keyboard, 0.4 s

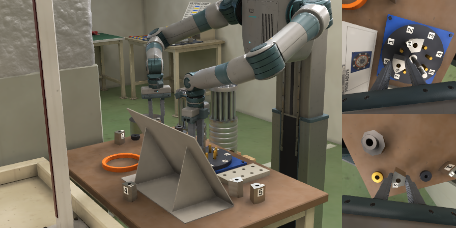R -83 650 2121, 0 100 0, -99 0 -13, 38. L 78 644 1758, 0 100 0, 56 0 83, 45. Base. Camera 725, -1 28 96, 100 3 0

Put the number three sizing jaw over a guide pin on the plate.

R> d33 r41 s50 q17 x10 L> d19 r18 s40 q10
